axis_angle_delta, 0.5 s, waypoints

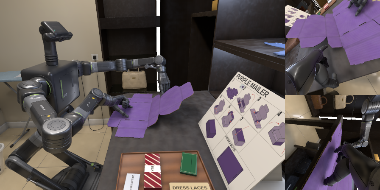R 447 -22 9, 79 0 -62, 0 100 0, 70, tips 12 -11 122, 12 104 123, 6 43 75, -10 40 66, -21 39 60. L 621 254 16, -2 9 -100, -27 96 9, 61, tips 16 -17 106, 27 -143 97, 6 -44 74, -10 -40 66, -22 -39 59. Base. Camera 665 -903 484, -14 91 -39, 99 13 -4

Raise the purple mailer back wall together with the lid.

right position: 0.1 -0.3 -1.9; rotation: -0.81 0.57 -0.13 3.4; gripper: 5.5; thumb: 0.8 0.3 0.1; index: 1.8 -1.4 0.4; middle: 0.0 0.0 0.0; ring: 0.0 0.0 0.0; little: 0.0 0.1 0.0
left position: -0.3 -5.4 -1.3; rotation: -0.71 -0.10 -0.70 7.9; gripper: 6.1; thumb: 0.0 0.0 0.0; middle: 0.0 0.0 0.0; ring: 0.0 0.0 0.0; little: 0.1 0.0 0.0
base: 0.0 0.0 0.0
